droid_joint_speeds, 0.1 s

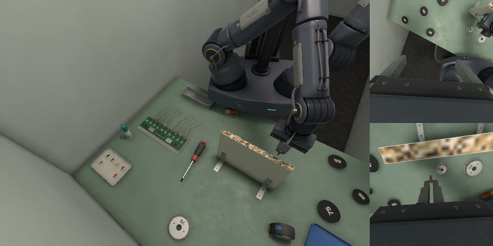R joints -72 63 -50 94 34 56 38, 396 77 159, -2 0 -100, -41 -91 1, 7. L joints 17 -10 15 87 -18 101 -6, 311 334 469, 0 0 -100, 0 -100 0, 110. Torso joints 565. Base. Camera 755 -134 770, -54 -20 -82, -24 97 -8

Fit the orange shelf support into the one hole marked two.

[0.23, 0.11, 0.05, -0.23, -0.04, 0.03, -0.14, 0.96, 0.00, -0.01, 0.00, 0.01, 0.00, 0.00, 0.00, 0.00, 0.000, 0.000, 0.000, 0.00]
